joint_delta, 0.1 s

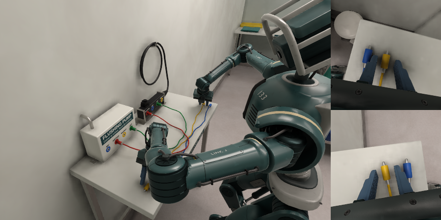R joints 100 52 -123 111 69 -88 146, 425 -346 866, 6 -49 -87, -99 -11 0, 34. L joints 92 50 -112 108 71 -96 152, 422 324 869, -2 48 -88, 100 2 -1, 34. Torso joints 376. Base. Camera 136 697 1508, 40 -74 -55, -88 -47 -1

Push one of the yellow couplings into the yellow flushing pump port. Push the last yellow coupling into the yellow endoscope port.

R497499500498498502501490 L497502498502494504498490 B500500500
